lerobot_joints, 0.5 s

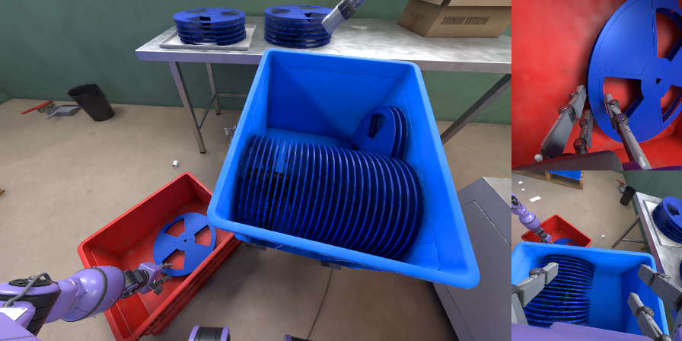R joints 118 67 -23 93 -79 96 -22, 699 -85 942, 23 61 -76, 97 -22 11, 128. L joints 49 54 -77 46 -124 -9 -68, 382 458 45, 32 -8 -94, 91 -26 33, 31. Torso joints 105. Camera 282 7 1003, 62 6 -78, 9 -100 0
{"right_j1.pos": 118.3, "right_j2.pos": 66.6, "right_j3.pos": -23.1, "right_j4.pos": 92.8, "right_j5.pos": -79.1, "right_j6.pos": 96.0, "right_j7.pos": -22.3, "right_grip.pos": 100, "left_j1.pos": 48.6, "left_j2.pos": 53.7, "left_j3.pos": -77.0, "left_j4.pos": 45.6, "left_j5.pos": -123.6, "left_j6.pos": -8.8, "left_j7.pos": -68.0, "left_grip.pos": 24, "t1.pos": 105.2}

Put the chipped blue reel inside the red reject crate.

{"right_j1.pos": 118.3, "right_j2.pos": 66.6, "right_j3.pos": -23.1, "right_j4.pos": 92.9, "right_j5.pos": -79.1, "right_j6.pos": 96.0, "right_j7.pos": -22.3, "right_grip.pos": 100, "left_j1.pos": 50.0, "left_j2.pos": 51.6, "left_j3.pos": -80.9, "left_j4.pos": 41.2, "left_j5.pos": -124.2, "left_j6.pos": -11.8, "left_j7.pos": -64.5, "left_grip.pos": 0, "t1.pos": 105.3}
